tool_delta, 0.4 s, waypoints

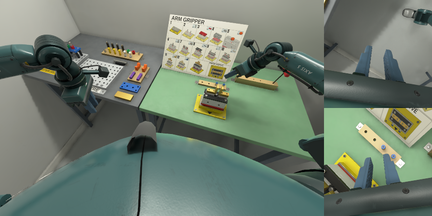R 336 430 505, -31 85 43, 81 0 58, 22. L -249 377 272, 0 100 0, 11 0 -99, 24. Base. Head -6 55. Camera 559, 0 82 57, 100 0 0

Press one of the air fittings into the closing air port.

R468532556482526521499 L500500500500500499500 B500500500 E500500
